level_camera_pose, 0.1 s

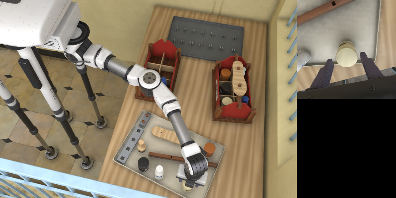R 167 1193 331, 0 100 1, 95 0 -31, 59. Base. Camera 1279, 0 85 52, 100 0 0
R542798333500600501595500469059 B500500500

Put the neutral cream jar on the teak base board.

R542803333500600500595500469058
